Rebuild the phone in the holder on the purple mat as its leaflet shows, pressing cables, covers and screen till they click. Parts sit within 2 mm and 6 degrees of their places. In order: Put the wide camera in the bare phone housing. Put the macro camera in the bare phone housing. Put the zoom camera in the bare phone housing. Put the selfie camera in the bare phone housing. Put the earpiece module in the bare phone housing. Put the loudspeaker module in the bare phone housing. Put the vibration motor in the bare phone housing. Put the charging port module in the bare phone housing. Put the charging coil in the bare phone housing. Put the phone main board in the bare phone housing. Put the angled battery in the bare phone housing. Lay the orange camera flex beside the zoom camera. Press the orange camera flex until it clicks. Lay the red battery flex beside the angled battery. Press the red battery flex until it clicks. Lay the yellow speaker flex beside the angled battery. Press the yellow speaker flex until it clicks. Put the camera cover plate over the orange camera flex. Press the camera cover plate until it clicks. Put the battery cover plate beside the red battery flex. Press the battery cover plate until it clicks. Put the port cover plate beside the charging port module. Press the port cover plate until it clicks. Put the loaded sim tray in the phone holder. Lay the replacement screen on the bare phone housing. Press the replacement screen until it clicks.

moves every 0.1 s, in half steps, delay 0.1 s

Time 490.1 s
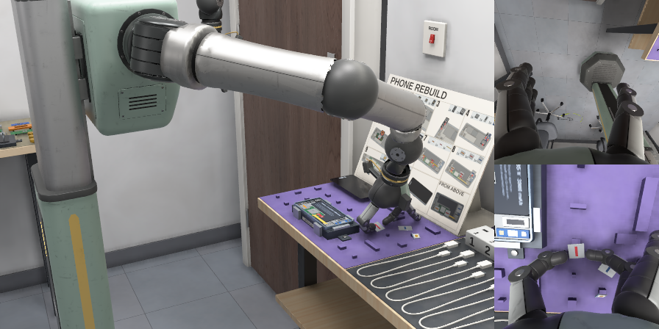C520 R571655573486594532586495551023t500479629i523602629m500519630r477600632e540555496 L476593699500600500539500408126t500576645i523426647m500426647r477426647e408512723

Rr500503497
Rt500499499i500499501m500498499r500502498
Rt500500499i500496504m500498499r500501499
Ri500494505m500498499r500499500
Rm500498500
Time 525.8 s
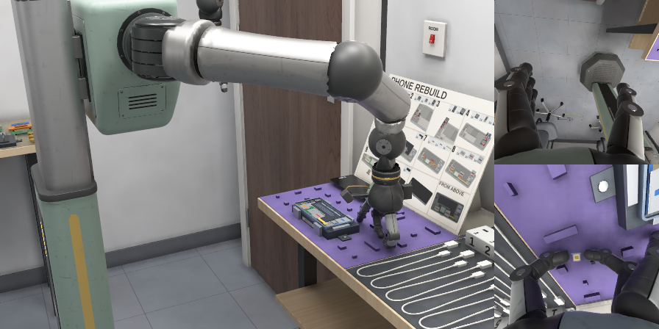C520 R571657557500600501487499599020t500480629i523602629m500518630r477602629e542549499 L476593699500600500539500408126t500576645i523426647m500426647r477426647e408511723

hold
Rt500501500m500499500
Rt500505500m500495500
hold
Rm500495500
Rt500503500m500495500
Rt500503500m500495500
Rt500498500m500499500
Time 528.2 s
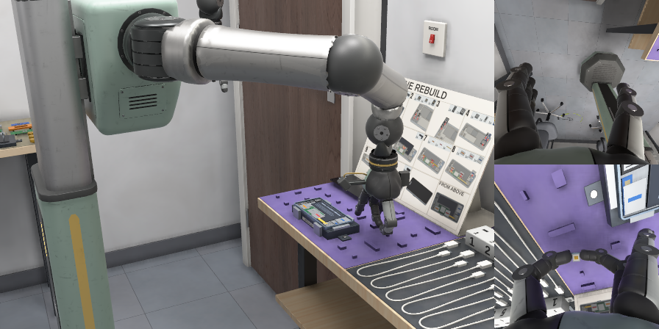C520 R569649559500600501486499599010t500484628i523593637m500512630r477588640e542546497 L476593698500600500539500408126t500576645i523426647m500426647r477426647e408511723

R422480542500488500500e509492520
R416488545499486501500e512496528
R418496546499486501500e515500536
R416500545500486500500
R422502542500486500500
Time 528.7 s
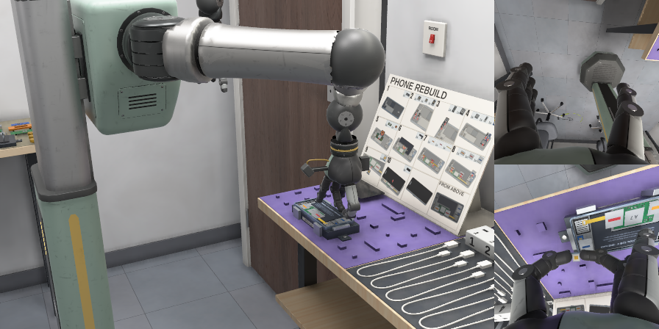C520 R549644570500600500474500597010t500484628i523593637m500512630r477588640e544544503 L476593699500600500539500408126t500576645i523426647m500426647r477426647e408511723

R428504539501488501500
R439508533501490501500e513496553
R449512528500490500500e513488556
R460516522500492500500e510500542
R467520515
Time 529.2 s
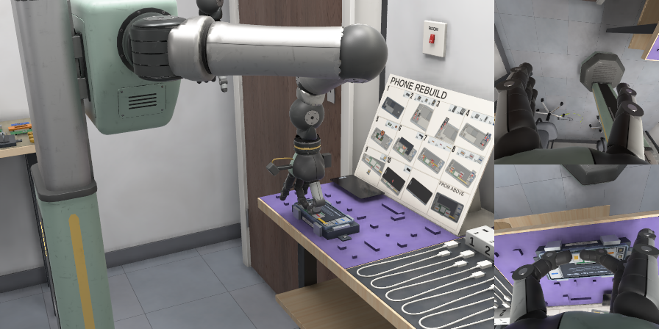C520 R531646580500600500464500593010t500484628i523593637m500512630r477588640e548544516 L476593699500600500539500408126t500576645i523426647m500426647r477426647e408511723

R478518509501498501500
R490516505
R499512499500498500500
R501506499
hold
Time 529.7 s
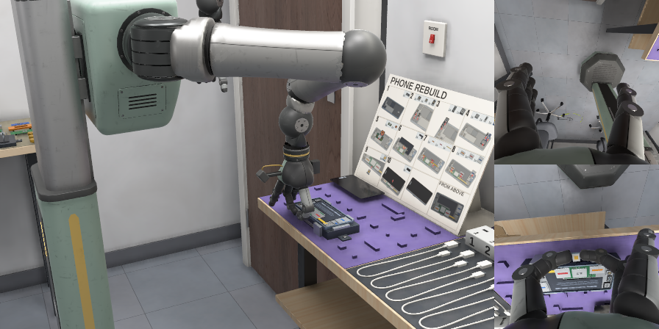C520 R526651583500600500461499592010t500484628i523593637m500512630r477588640e549548521 L476593699500600500539500408126t500576645i523426647m500426647r477426647e408511723

hold
hold
R501498499
R506498500501500499500
hold
R503500500
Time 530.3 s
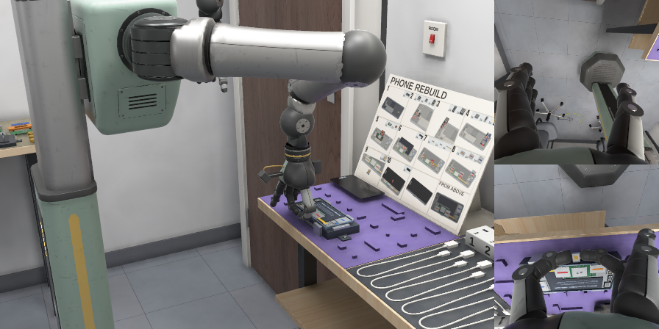C520 R527651583500600501461499592010t500484628i523593637m500512630r477588640e549548520 L476593699500600500539500408126t500576645i523426647m500426647r477426647e408511723

R504500501
hold
R501498499
hold
hold
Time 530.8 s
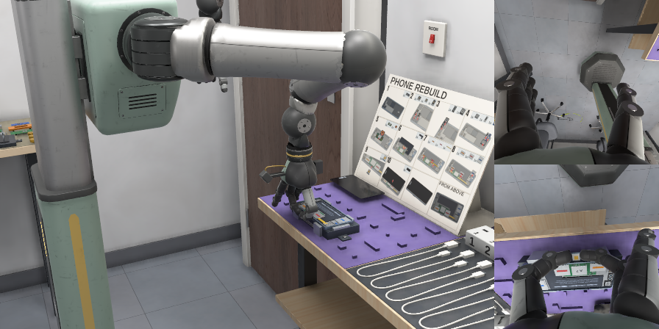C520 R528651584500600501461499592010t500484628i523593637m500512630r477588640e549548520 L476593699500600500539500408126t500576645i523426647m500426647r477426647e408511723

hold
R500498500
R503498500
R504500501
R503500500
hold
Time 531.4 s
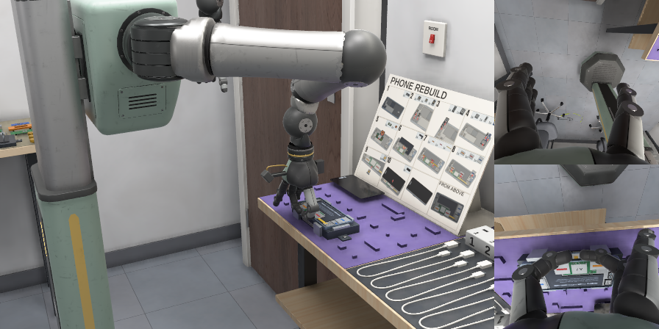C520 R529651584500600501461499592010t500484629i523593637m500512630r477588640e549548521 L476593699500600500539500408126t500576645i523426647m500426647r477426647e408511723

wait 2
Rt500501499m500498499r500503498
Rt500501500m500499500r500501500
Rt500499500m500501500
hold
Rt500498500m500502500r500499500
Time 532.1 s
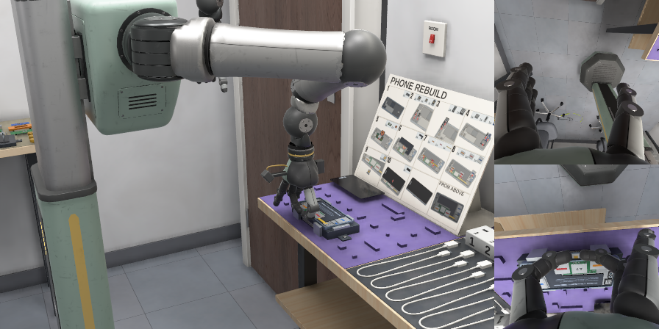C520 R529651584500600501461499592011t500484629i523593637m500512630r477588640e549548520 L476593699500600500539500408126t500576645i523426647m500426647r477426647e408511723

Rt500498500m500503500r500498501
Rt500498500m500504501r500498502
Rm500504501
Rm500504501
Rm500504501
Rr500501500
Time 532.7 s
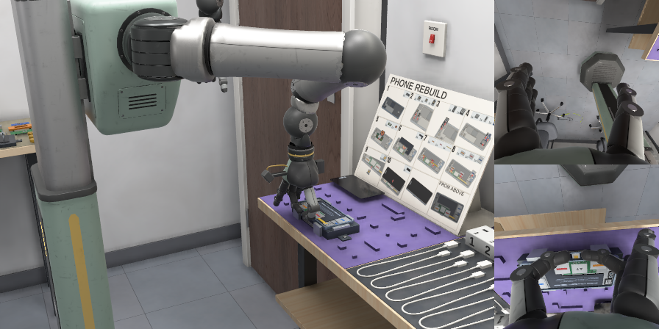C520 R529651584500600501461499592016t500481629i523593637m500515630r477586642e548548520 L476593699500600500539500408126t500576645i523426647m500426647r477426647e408511723

R494500497m500503501
R489500495r500502499
R486500492
R489498495i500503498r500506496
R496498496i500506495m500499500r500508494
Ri500505496
